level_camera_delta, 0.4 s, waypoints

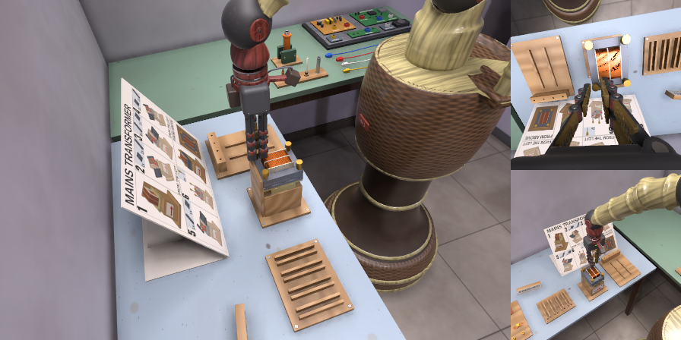R -28 496 528, -1 100 0, 22 0 -98, 21. Base. Camera 680, -4 73 68, 100 6 0

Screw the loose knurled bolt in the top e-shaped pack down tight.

R500500500501388499500 B500500500
